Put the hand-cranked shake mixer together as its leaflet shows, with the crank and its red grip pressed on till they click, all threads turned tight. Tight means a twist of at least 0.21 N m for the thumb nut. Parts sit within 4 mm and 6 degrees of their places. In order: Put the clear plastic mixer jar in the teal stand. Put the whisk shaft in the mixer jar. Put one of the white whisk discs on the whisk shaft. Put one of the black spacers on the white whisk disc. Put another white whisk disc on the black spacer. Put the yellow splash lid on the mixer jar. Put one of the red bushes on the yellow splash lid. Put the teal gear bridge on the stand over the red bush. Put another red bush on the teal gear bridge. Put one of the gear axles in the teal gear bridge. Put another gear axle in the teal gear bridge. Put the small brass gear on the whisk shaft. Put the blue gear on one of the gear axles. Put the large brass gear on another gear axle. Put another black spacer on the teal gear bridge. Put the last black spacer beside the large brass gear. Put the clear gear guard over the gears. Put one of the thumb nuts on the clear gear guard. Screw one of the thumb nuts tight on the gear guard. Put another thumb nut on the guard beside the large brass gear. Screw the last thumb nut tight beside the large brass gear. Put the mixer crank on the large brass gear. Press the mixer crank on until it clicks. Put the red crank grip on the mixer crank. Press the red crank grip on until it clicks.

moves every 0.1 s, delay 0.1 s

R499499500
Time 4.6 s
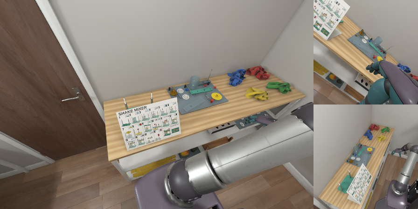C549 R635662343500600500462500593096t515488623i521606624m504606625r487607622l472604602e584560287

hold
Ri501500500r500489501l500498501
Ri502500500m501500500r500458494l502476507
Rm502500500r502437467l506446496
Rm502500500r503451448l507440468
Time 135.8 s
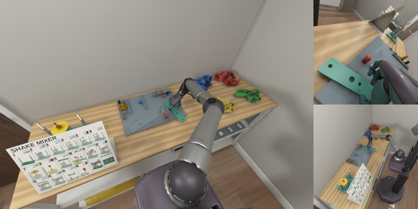C549 R532701413499600500416499445032t515514609i515580610m506544575r490540566l478539559e564621348

R499499499
hold
hold
hold
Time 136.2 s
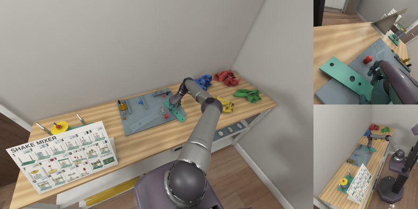C549 R531701413499600500418499443032t515514609i515580610m506544575r490540566l478539559e563621349

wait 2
R499498498
hold
R499498499
R499499499
R499499499
hold
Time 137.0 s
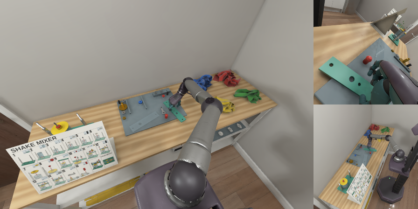C549 R531700413499600500418499443032t515514609i515580610m506544575r490540566l478539559e563621349

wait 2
R499505498500501500500
R499512497
R499518497
R499519498500501500500
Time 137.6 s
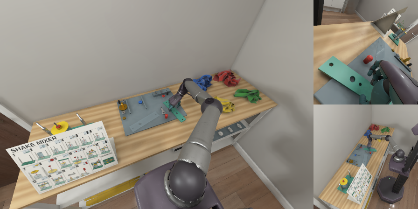C549 R531703412499600500417499444032t515514609i515580610m506544575r490540566l478539559e563622349

R499515498
R500511498t501504498i501495498
R500507498t501505498
R500506499t501504498
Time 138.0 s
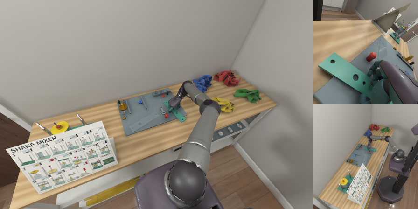C549 R531708412499600499417499445029t516516607i516577608m506544575r490540566l478539559e562625349

Rt500502500i500499500m500500499
Rt501508500i501493499m500500497r500500498l501500498
R499504498t501514498i502486496r500500497
Rt501516497i502485495m500500497r500500497l501500497
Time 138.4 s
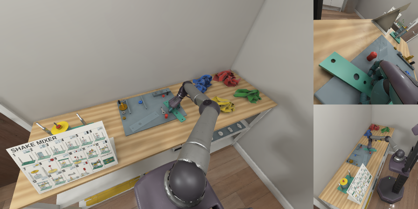C549 R531708413499600500417499445027t516518607i516576608m506544572r490540564l479539558e562625350

Rt502518495i503483494m500500497r500500497
Rm500500497r500500497l501500498
R499501498m500500497r500500497l500500498
R499499498m500500497r500500497l500500498
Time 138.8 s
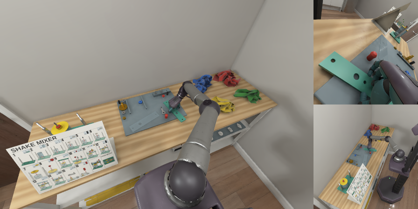C549 R531708413500600500417500445026t517518607i517576607m506544568r490540561l479539555e562625350

R500497497
R500495497m500500497r500501497l500501498
R499490498
R500485499m500500497l500501498
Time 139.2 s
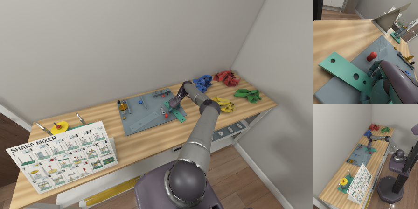C549 R531707412500600499417499445026t517519607i517576608m506544565r490541557l479540552e562624349

R499478499
R500474499m500501498r500501499l500501499
R499478498e505490498
R500486498
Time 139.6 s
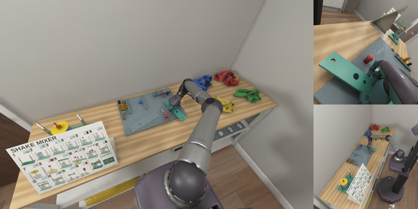C549 R531700412499600500417499445027t517519607i517576608m506545562r490542556l478541551e564620348

Rt500517494r499502499l500501500
R500496499
hold
hold
R490488504500504500500
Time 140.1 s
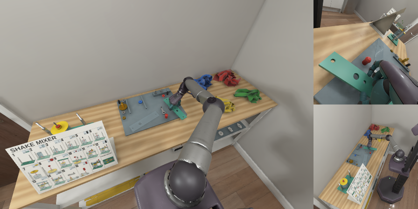C549 R531699412499600499417499445026t517519607i517576608m506545562r490543556l478542551e564619348

R479477509500508500500
R463466511500513500500
R450461508500516500500
R440460503500518500500
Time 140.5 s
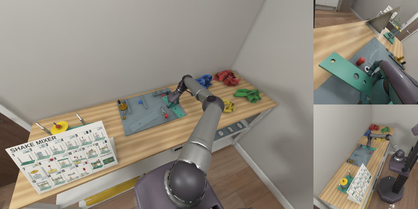C549 R524692415499600499412499452026t517519607i517576608m506545562r490543556l478542551e563614349

R434461498500519500500e500473498
R432464494500519500500e498472498
R430466491500520500500
R429468489500520500500
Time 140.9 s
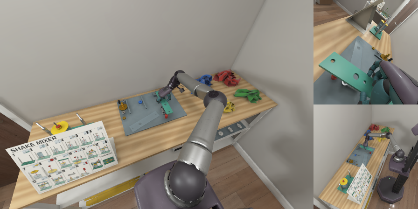C549 R504681415500600499404500471026t517519607i517576608m506545562r490543556l478542551e562606348

R429469486500520501500
R429470484500520501500
R429472483501520501500
R428473483501519500500e473465501
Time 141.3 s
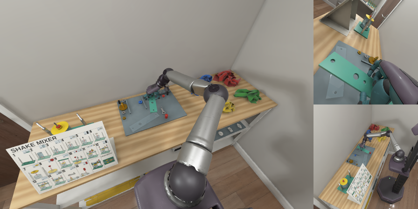C549 R482672411500600499400500493026t516519607i517576608m506545562r490543556l478542551e558594348

R428474482501519500500
R428475481500519501500
R429475480500520501500
R429476479500520501500
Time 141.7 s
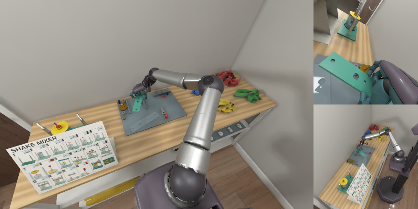C549 R459665406500600499401500514026t516519607i517576608m506545562r490543556l478542551e546583348

R429476478500520500500
R429477477500520500500
R429478477501520500500
R429478476501520501500
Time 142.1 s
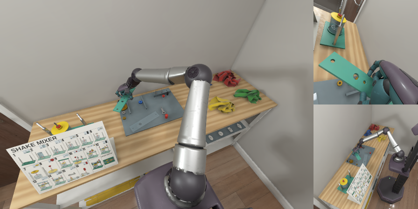C549 R437658399500600498406501535026t516519607i517576608m506545562r490543556l478542551e527569345

R429478476501519501500
R429479475501519501500
R429480475501520500500e425482466
R430481473501520500500e427489464
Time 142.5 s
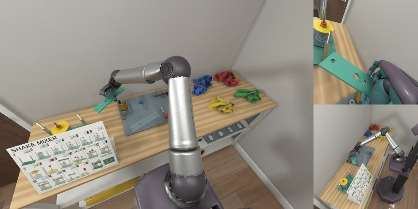C549 R415652392500600499416501554026t516519607i517576608m506545562r490543556l478542551e504560335

R430481473501520500500e429496463
R430483471501520501500e431502462
R430484470500520501500e433509463
R431486469500520501500e435517465
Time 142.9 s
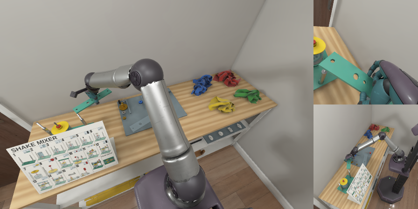C549 R393647384500600499429501570026t516519607i517576608m506545562r490543556l478542551e482560324

R432488467500520500500e437525466
R433491465501520500500e439532467
R434495462501519500500
R438501457501519500500
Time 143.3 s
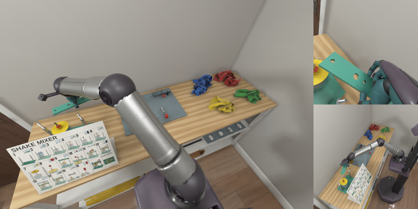C549 R371644374499600498446501584026t516519607i517576608m506545562r490543556l478542551e463568314

R446508454501519500500
R463515457501516500500
R481519464501513501500
R494514477
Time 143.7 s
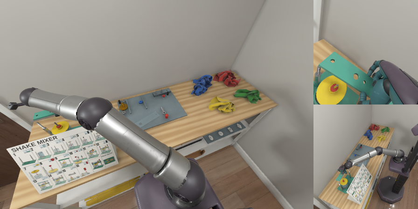C549 R355647361499600499463501593026t516519607i517576608m506545562r490543556l478542551e450581305

R500508488
R501502495500502500500
hold
hold
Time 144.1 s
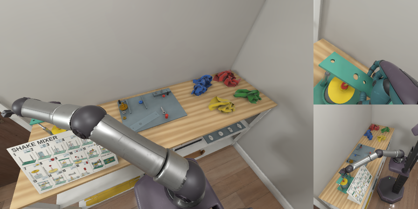C549 R354651356499600500468500595026t516519607i517576608m506545562r490543556l478542551e449582303

hold
R504501498
R505504498500500501500
R504506498
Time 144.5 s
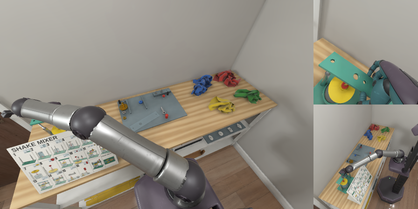C549 R354652356499600499469500595026t516519607i517576608m506545562r490543556l478542551e449581302

R503506499
R502507499
R502510499
R502516499
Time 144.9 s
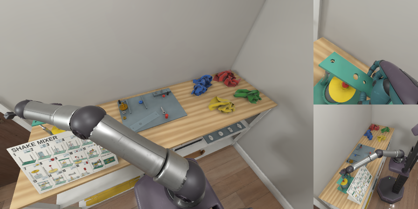C549 R354654356498600499469500595026t517519607i517576608m506545562r490543556l478542551e449581302

R502523499
R502530499
R502533499
R502530499501500500500
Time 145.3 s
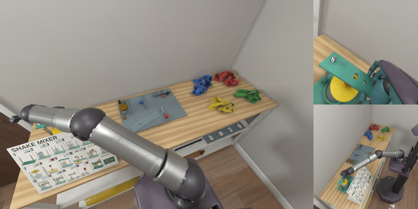C549 R354663356498600499469500595026t516519607i517576608m506545562r490543556l478542551e447585303

R502524499
R502515499
Rt501517495i502482493
hold
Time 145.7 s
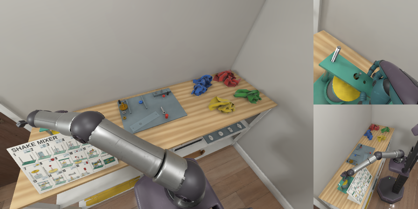C549 R354670356499600500469500595026t516519607i517576608m506545562r490543556l478542551e446588302

hold
R502499499t502513496i502486495
R502497499t501505499i501495499
R502495499t499499500i500501500
R502493499t499497502i499503501
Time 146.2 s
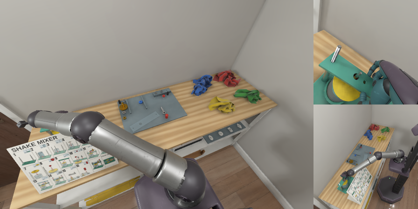C549 R354670356499600500469500595028t516518607i517577608m506545562r490543556l478542551e446588302

R502486499t499496503i499505504
R502478499t499495504i499504504m500499505r500498504l501498503
R501468500m500498507l501497504
R501460500t500498501i500500501m500498508r500498507l500499503
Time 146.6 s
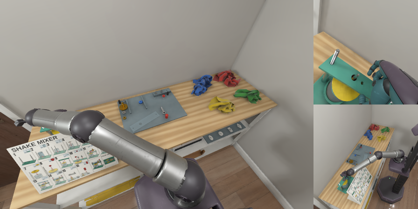C549 R354664356498600500469500595035t515513611i515582612m506544567r490541559l478540554e447585302

R502459499i500499500m500500506r500500504l500500502
R502463499m500501505r500500504l500500502
R502474499
Rr500500502l500500502
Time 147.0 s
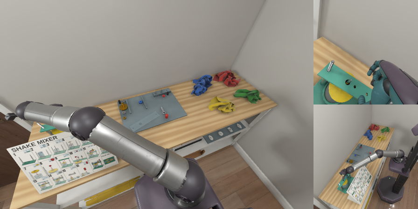C549 R354653356498600500469499595035t515512611i515581612m506544574r490541564l478540556e448581302

Rr500500502
Rl501500502
Rr500499501
hold
Rl500499501
hold
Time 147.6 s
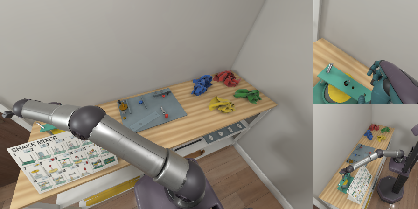C549 R354651356499600500469500595035t515512611i515581612m506544574r490540566l478539559e449580302

hold
R504499500
hold
hold
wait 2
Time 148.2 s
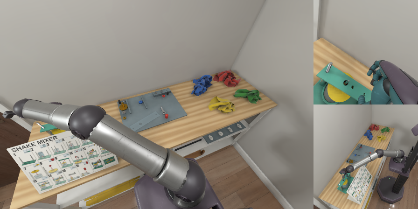C549 R355651356499600500469500595035t515512611i515581612m506544574r490540566l478539559e449580302

hold
Rt500499502i500503503m500500503
Rt502493508i502510510m499503520
Rt502485512i503518512m498520540
Rt500481509i507518507m500553544
Rt500485503i506509502m501553527
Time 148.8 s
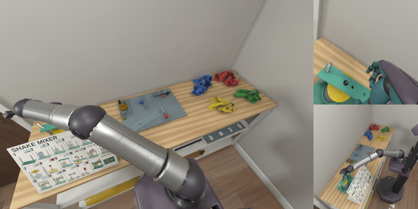C549 R355651356499600500469500595072t517497624i519601625m504566617r490540566l478539559e449580302

Rt499491499i505505499m502539508
Rt499496499m501517500
Ri501502500
hold
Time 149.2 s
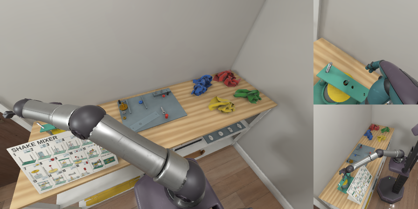C549 R355651356499600500469500595096t516488623i524606624m506605625r490540566l478539559e449580302

hold
hold
R506486502500503500500t500504501i500496501m500497500
R512474505500506500500t500517501i500485501m500487500
R527467514500510500500i500486501m500487500e514479505
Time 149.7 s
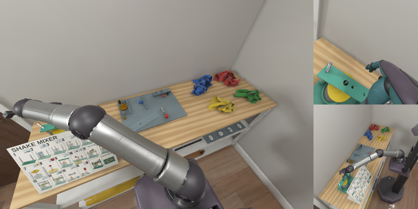C549 R355650357499600500470500595096t516491624i524603625m506604625r490540566l478539559e450578302

R542470523500512500500t499513500i500489500m500488500
R554480531500513500500t499514500i500489500m500488500
R561491535500514500500t500515500i500489500m500488500
R563500537500514500500t500514500i500489500m500488500
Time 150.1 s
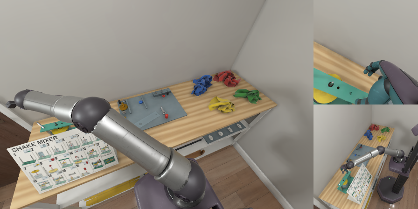C549 R367642364498600500482499598059t515511624i524584626m506586625r490540566l478539559e457568304

R564506537500515500500t500510500i500488500m500488500
R564511537500515499500t500508500i500488500m500488500
R564514537500515499500t501500500i500498500m500499500
R564516536500515499500t501511498i499494499m500495499r500501498l501500499
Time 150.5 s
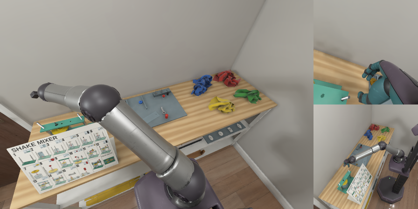C549 R387644376499600500498500600031t515524624i524570626m506571625r490540566l478539559e464562306

R563517536500515500500t500501500i500497500m500498500r500501500l501500500
R563519536500514500500t501511497i500491498m500492498r500500498l501501499
R562520536500514500500t499497501i501500500m500498501r500500501l500500501e513499516
R562521536500514500500t500505499i500497499m500498499r500499500l500500499e512501518
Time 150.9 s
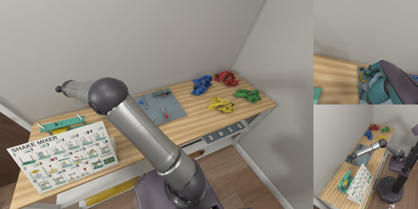C549 R406650388499600501514500599018t516532623i523564624m506566624r490540565l479539559e468560310

R562522535500515500500t499495501i500503501m500502501r500500501l500500501e511504519
R562522535500515500500t500496501m500501501
R562523535500515500500
R561524535500514500500
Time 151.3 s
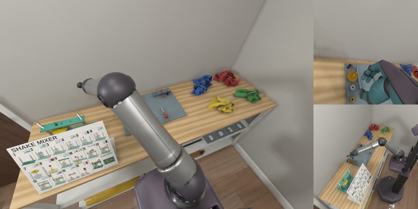C549 R425657399499600500530500596025t515527624i524567625m506568625r490540566l479539559e472560315

R561524536500514500500
R561525535500514499500
R561525535500515499500
R561525535500515500500
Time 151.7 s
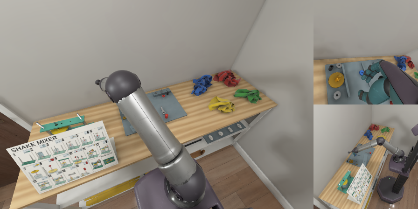C549 R443665411499600500544500590026t515526624i524567625m506567626r490540566l479539560e474565323

R561525535500515500500
R561526535500515500500
R560526535500514500500e515525532
R560526535500514500500e517527532
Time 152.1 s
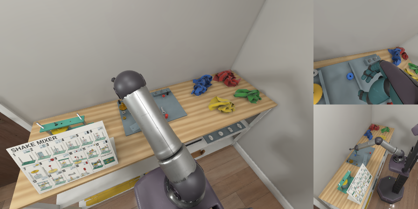C549 R462673422500600500558500581026t515526624i524567625m506567626r490540566l479539560e477571332

R560526535501514500500e519530533
R561526535501515500500
R561526535501515500500
R561526534500515500500
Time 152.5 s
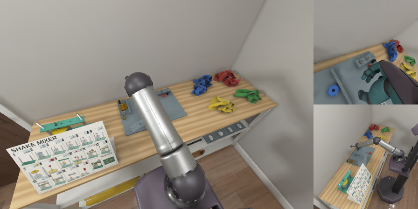C549 R480682433500600500570500571026t515526624i524567625m506567626r490540566l479539560e483581342

R560526534500514500500
R559525534500514500500
R557524533500514500500
R550520528500512500500
